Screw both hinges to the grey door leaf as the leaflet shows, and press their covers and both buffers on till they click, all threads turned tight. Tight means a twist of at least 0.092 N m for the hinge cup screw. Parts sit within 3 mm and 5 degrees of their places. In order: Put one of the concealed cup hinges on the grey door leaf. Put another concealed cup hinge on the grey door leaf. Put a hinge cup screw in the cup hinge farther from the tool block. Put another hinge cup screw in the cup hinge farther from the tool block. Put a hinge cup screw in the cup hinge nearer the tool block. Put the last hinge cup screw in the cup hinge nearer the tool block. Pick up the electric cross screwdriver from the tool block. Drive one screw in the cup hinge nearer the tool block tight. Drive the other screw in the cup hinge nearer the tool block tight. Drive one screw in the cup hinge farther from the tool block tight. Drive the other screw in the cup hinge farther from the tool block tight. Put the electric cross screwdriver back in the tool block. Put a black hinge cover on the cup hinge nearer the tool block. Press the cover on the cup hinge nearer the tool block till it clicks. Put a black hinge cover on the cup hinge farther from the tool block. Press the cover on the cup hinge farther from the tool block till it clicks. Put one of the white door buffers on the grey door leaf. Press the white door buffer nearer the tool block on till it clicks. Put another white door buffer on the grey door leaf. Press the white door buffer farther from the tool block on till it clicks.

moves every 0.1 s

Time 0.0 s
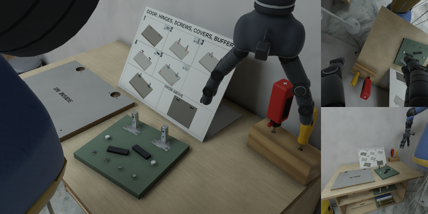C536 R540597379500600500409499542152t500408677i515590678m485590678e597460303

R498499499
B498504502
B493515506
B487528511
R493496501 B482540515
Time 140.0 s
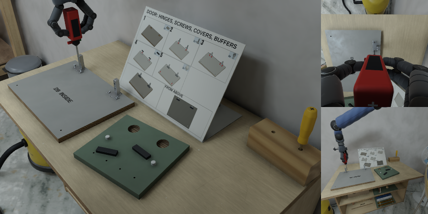C536 R418627531500600499578501562036t500469658i515527660m485528660e468491446

hold
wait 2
R499501499500499500500
R499504499
R499505499
R499504499500500499500
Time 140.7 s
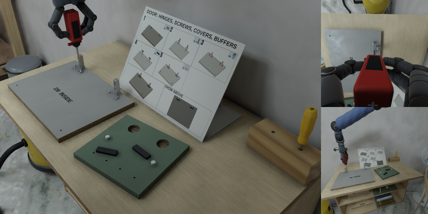C536 R418629531500600499578501563036t500469658i515527660m485528660e468492447

R499504498
R499503498
R499501499
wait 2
R499500499
R499501499
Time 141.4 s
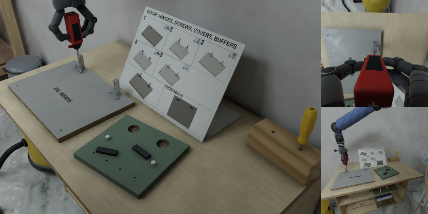C536 R418631530501600499578500563036t500469658i515527659m485528660e467493447

R499502499
R499503499
hold
R499503499
hold
R499503499
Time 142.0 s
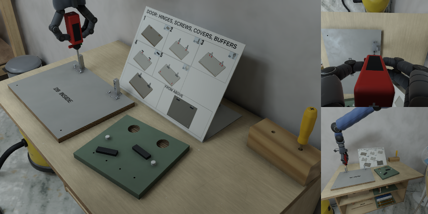C536 R418632531501600499578500563036t500469657i515527659m485528660e467494447

hold
hold
R498503498
hold
R499503499
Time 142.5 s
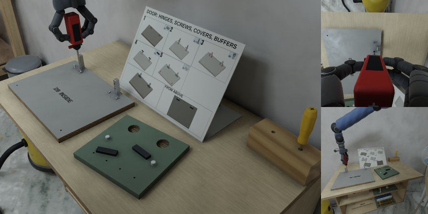C536 R418632531501600499578500563036t500469657i515527659m485528660e467494447

R499503499
hold
hold
hold
R499503498
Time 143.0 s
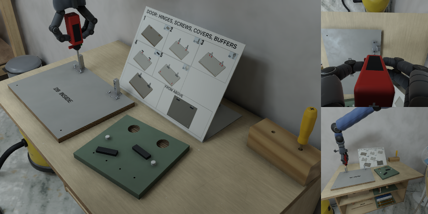C536 R418632531500600499578500563036t500469657i515527659m485528660e467494447

hold
hold
hold
hold
R498503499
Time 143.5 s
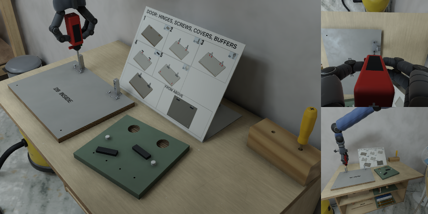C536 R418633531500600499578500563036t500469657i515527659m485528660e467494447

hold
hold
hold
Rt500515495m500486494
hold
